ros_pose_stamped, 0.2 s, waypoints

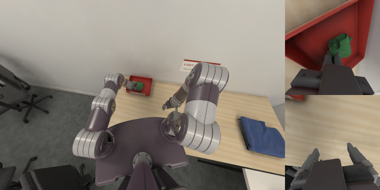R 241 -279 944, 10 -1 -100, -2 -100 1, 94. L 575 -51 796, 28 -43 -86, 48 -71 51, 12. Base. Camera 6 -13 1665, 47 -9 -88, -18 -98 0
right_pose: {position: {x: 0.2406, y: -0.2794, z: 0.9441}, orientation: {x: 0.999, y: -0.011, z: 0.048, w: 0.004}}
right_gripper: {position: 0.0940}
left_pose: {position: {x: 0.5755, y: -0.0509, z: 0.7955}, orientation: {x: 0.922, y: 0.282, z: 0.073, w: 0.255}}
left_gripper: {position: 0.0117}
base: {forward: 0.0000, left: 0.0000, turn_left: 0.000}

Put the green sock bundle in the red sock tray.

right_pose: {position: {x: 0.2407, y: -0.2796, z: 0.9440}, orientation: {x: 0.999, y: -0.011, z: 0.048, w: 0.004}}
left_pose: {position: {x: 0.5749, y: -0.0502, z: 0.7920}, orientation: {x: 0.925, y: 0.281, z: 0.072, w: 0.245}}
left_gripper: {position: 0.0067}
base: {forward: 0.0001, left: 0.0000, turn_left: 0.000}
